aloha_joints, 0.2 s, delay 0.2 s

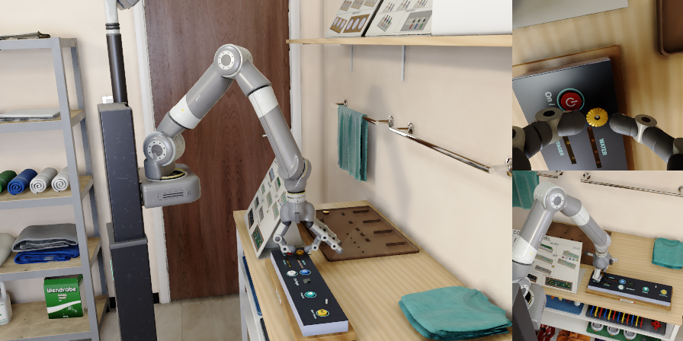R joints 32 38 -15 115 14 32 -47, 414 -351 70, 4 -2 -100, 91 -42 5, 26, tips 0 -26 158, 30 125 157, 0 23 160, -30 125 157. Torso joints 822. Base. Camera -190 -1717 738, 31 92 -26, 94 -33 -4
[0.561, 0.661, -0.267, 2.003, 0.245, 0.553, -0.823, 0.17, 0.000, -0.026, 0.158, 0.030, 0.125, 0.157, 0.000, 0.023, 0.160, -0.030, 0.125, 0.157, 0.822, 0.000, 0.000, 0.000]

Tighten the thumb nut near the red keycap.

[0.801, 0.653, -0.004, 1.977, -0.039, 0.573, -1.521, 0.17, 0.000, -0.025, 0.158, 0.030, 0.125, 0.157, 0.000, 0.024, 0.160, -0.030, 0.126, 0.157, 0.822, 0.000, 0.000, 0.000]
